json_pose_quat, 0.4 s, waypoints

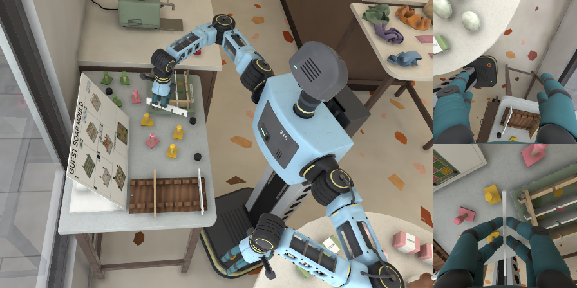R 363 -402 981, 0 0 -100, -65 -76 0, 0, tips 19 -8 130, 19 8 131, -19 8 131, -19 -8 131. L 345 296 1050, 0 0 -100, 100 -5 0, 112, tips 19 66 131, 19 -66 131, -19 -66 131, -19 66 131. Base. Camera 691 454 2031, -35 -46 -81, -90 41 16
{"right": {"position": [0.363, -0.402, 0.981], "rotation": [0.000, -0.938, 0.346, -0.002], "gripper": 0.000, "thumb": [0.019, -0.008, 0.130], "index": [0.019, 0.008, 0.131], "middle": [-0.019, 0.008, 0.131], "ring": [-0.019, -0.008, 0.131]}, "left": {"position": [0.345, 0.296, 1.050], "rotation": [0.001, 0.726, 0.688, 0.001], "gripper": 0.112, "thumb": [0.019, 0.066, 0.131], "index": [0.019, -0.066, 0.131], "middle": [-0.019, -0.066, 0.131], "ring": [-0.019, 0.066, 0.131]}, "base": [0.000, 0.000, 0.000]}

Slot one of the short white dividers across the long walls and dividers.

{"right": {"position": [0.303, -0.510, 0.969], "rotation": [-0.006, -0.987, 0.160, 0.002], "thumb": [0.019, 0.004, 0.125], "index": [0.019, -0.011, 0.120], "middle": [-0.019, -0.011, 0.121], "ring": [-0.019, 0.011, 0.121]}}
